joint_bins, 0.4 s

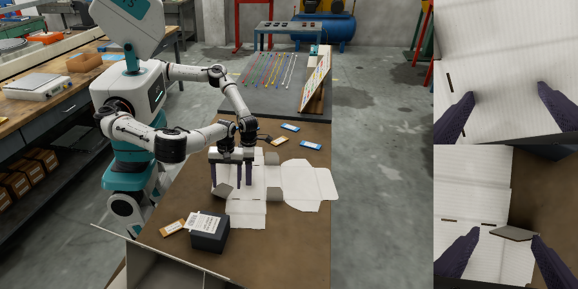R joints 96 38 -110 107 -89 73 -21, 422 -159 881, -2 0 -100, -100 1 2, 85. L joints 88 1 -116 64 -80 66 -118, 506 -8 815, 1 0 -100, 0 -100 0, 103. Torso joints 384. Base. Camera 539 -1128 1700, -13 83 -54, 99 12 -5

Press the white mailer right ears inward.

125 117 134 92 137 132 103 167 128 128 128 128 128 128 128 206 128 128 128 128
